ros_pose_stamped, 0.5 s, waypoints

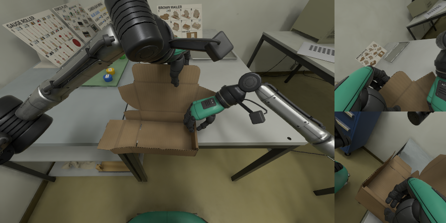R 448 -109 800, -1 4 -100, -6 100 4, 8, tips 15 38 121, 20 62 125, 4 60 123, -13 61 121, -28 64 109. L 510 -37 985, 26 -12 -96, -89 36 -29, 40, tips 15 -20 124, 21 -75 125, 4 -75 125, -12 -75 121, -28 -77 109. Base. Head 0 34. Camera 195 0 1186, 66 0 -75, 0 -100 0
right_pose: {position: {x: 0.4481, y: -0.1092, z: 0.7995}, orientation: {x: 0.031, y: -0.999, z: -0.021, w: 0.005}}
right_gripper: {position: 0.0080}
right_thumb: {thumb_x: 0.0145, thumb_y: 0.0384, thumb_z: 0.1207}
right_index: {index_x: 0.0199, index_y: 0.0624, index_z: 0.1248}
right_middle: {middle_x: 0.0042, middle_y: 0.0604, middle_z: 0.1231}
right_ring: {ring_x: -0.0126, ring_y: 0.0613, ring_z: 0.1211}
right_little: {little_x: -0.0280, little_y: 0.0637, little_z: 0.1091}
left_pose: {position: {x: 0.5100, y: -0.0367, z: 0.9854}, orientation: {x: -0.550, y: 0.822, z: -0.123, w: 0.078}}
left_gripper: {position: 0.0398}
left_thumb: {thumb_x: 0.0151, thumb_y: -0.0197, thumb_z: 0.1245}
left_index: {index_x: 0.0214, index_y: -0.0745, index_z: 0.1252}
left_middle: {middle_x: 0.0042, middle_y: -0.0746, middle_z: 0.1254}
left_ring: {ring_x: -0.0125, ring_y: -0.0751, ring_z: 0.1215}
left_little: {little_x: -0.0278, little_y: -0.0769, little_z: 0.1093}
base: {forward: 0.0000, left: 0.0000, turn_left: 0.000}
head: {pan: -0.002, tilt: 0.601}

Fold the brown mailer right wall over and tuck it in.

right_pose: {position: {x: 0.4508, y: -0.1070, z: 0.8183}, orientation: {x: 0.027, y: -0.998, z: 0.056, w: 0.003}}
right_gripper: {position: 0.0178}
right_thumb: {thumb_x: 0.0149, thumb_y: 0.0301, thumb_z: 0.1239}
right_index: {index_x: 0.0209, index_y: 0.0642, index_z: 0.1257}
right_middle: {middle_x: 0.0042, middle_y: 0.0641, middle_z: 0.1251}
right_ring: {ring_x: -0.0126, ring_y: 0.0643, ring_z: 0.1211}
right_little: {little_x: -0.0280, little_y: 0.0667, little_z: 0.1091}
left_pose: {position: {x: 0.5101, y: -0.0367, z: 0.9854}, orientation: {x: -0.550, y: 0.822, z: -0.123, w: 0.078}}
left_gripper: {position: 0.0392}
left_thumb: {thumb_x: 0.0150, thumb_y: -0.0198, thumb_z: 0.1245}
left_index: {index_x: 0.0215, index_y: -0.0743, index_z: 0.1252}
left_ring: {ring_x: -0.0125, ring_y: -0.0750, ring_z: 0.1215}
left_little: {little_x: -0.0278, little_y: -0.0764, little_z: 0.1093}
